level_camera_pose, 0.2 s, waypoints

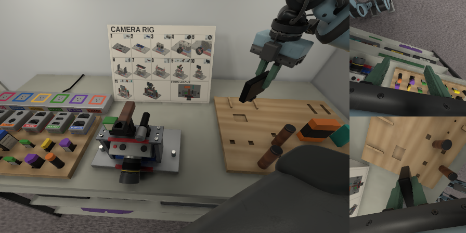R 252 241 367, 1 100 0, 57 -1 -82, 18. L -349 194 11, 0 100 0, -100 0 -3, 70. Base. Head -27 47. Camera 464, 0 73 69, 100 0 0
R563560342501600500557499418018 L413548253500600500400500497070 B500500500 E500500

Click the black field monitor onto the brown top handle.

R549557344500600500578500437000
